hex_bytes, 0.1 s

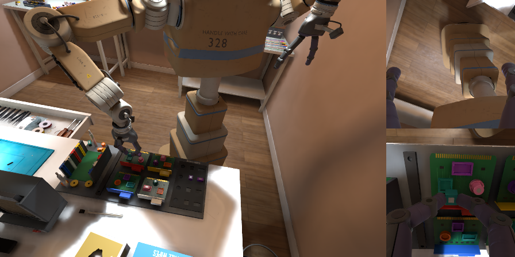R -195 620 424, 0 100 0, 99 0 -16, 10, tips 0 -13 145, 0 14 146. L 381 251 589, 0 100 0, -93 0 -38, 126, tips 0 75 146, 0 -74 147. Base. Camera 689, 8 72 69, 99 -11 0

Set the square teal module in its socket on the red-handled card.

8087E482880980880FFFF8008008008008008008047FF801800800800000800800800800800800800800800
